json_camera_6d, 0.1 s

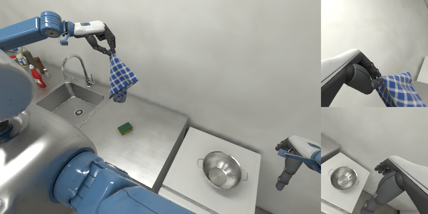R 449 218 669, -4 69 72, 45 -63 63, 136, tips 21 -15 175, 30 148 177, 6 149 178, -18 150 173, -40 147 146. L -255 -300 936, 41 46 79, -79 61 6, 1, tips 24 -45 177, 35 -69 178, 11 -67 177, -15 -61 80, -31 -60 72. Camera 1149, 3 -69 -72
{"right": {"position": [0.449, 0.218, 0.669], "rotation": [-0.894, -0.345, 0.286, 0.447, -0.634, 0.632], "gripper": 0.136, "thumb": [0.021, -0.015, 0.175], "index": [0.030, 0.148, 0.177], "middle": [0.006, 0.149, 0.178], "ring": [-0.018, 0.150, 0.173], "little": [-0.040, 0.147, 0.146]}, "left": {"position": [-0.255, -0.300, 0.936], "rotation": [0.450, 0.650, -0.612, -0.792, 0.608, 0.063], "gripper": 0.001, "thumb": [0.024, -0.045, 0.177], "index": [0.035, -0.069, 0.178], "middle": [0.011, -0.067, 0.177], "ring": [-0.015, -0.061, 0.080], "little": [-0.031, -0.060, 0.072]}}

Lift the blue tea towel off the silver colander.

{"right": {"position": [0.449, 0.218, 0.669], "rotation": [-0.894, -0.344, 0.288, 0.447, -0.633, 0.631], "gripper": 0.136, "thumb": [0.021, -0.015, 0.175], "index": [0.030, 0.148, 0.177], "middle": [0.006, 0.149, 0.178], "ring": [-0.018, 0.150, 0.173], "little": [-0.040, 0.147, 0.146]}, "left": {"position": [-0.304, -0.321, 0.955], "rotation": [0.439, 0.653, -0.617, -0.798, 0.599, 0.067], "gripper": 0.000, "thumb": [0.025, -0.080, 0.164], "index": [0.029, -0.054, 0.171], "middle": [0.007, -0.054, 0.169], "ring": [-0.015, -0.061, 0.079], "little": [-0.030, -0.059, 0.073]}}
